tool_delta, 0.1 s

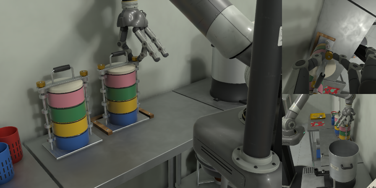R -36 306 1148, 5 100 -3, 84 -6 -53, 19, tips 0 -22 175, 30 115 165, 0 20 178, -30 113 166. Camera 559, -2 38 93, 100 4 0

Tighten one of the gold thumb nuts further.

R500501498500499521485t500518493i500492505m500472487r500494504
